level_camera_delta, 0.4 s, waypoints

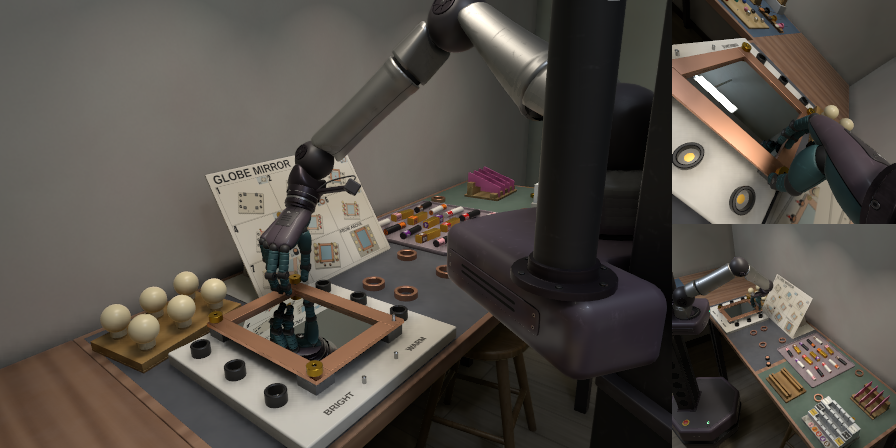R -100 370 814, 0 100 0, -54 0 -84, 46, tips 15 14 125, 24 74 125, 7 75 126, -10 40 66, -21 39 60. Base. Camera 436, -2 31 95, 100 6 0

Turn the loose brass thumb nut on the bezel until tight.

R471500500500500500494t501506499i499501500m500500500r500500500l500500500 B500500500
